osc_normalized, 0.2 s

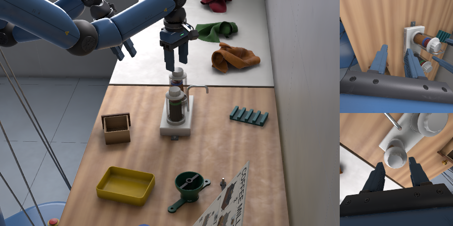R 587 57 978, 0 0 -100, -76 -65 0, 52. L 435 134 989, 40 -9 -91, 82 -42 40, 38. Base. Camera 386 -1449 1831, 9 82 -57, 99 -14 -4

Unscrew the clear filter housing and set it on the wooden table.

[0.002, 0.000, -0.099, -0.001, 0.001, -0.021, -0.11, 0.000, 0.000, 0.000, 0.000, 0.000, 0.000, 0.19, 0.000, 0.000, 0.000]
